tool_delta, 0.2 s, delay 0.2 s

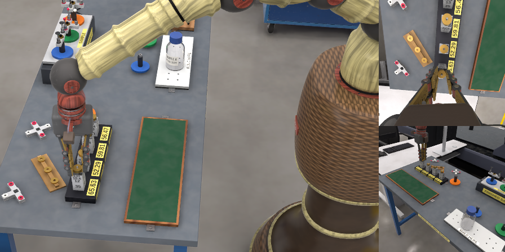R -233 1132 1118, -1 100 0, 100 1 8, 21. Camera 1231, 3 66 75, 100 -4 0

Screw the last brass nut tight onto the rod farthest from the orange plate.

R500500498500500530490
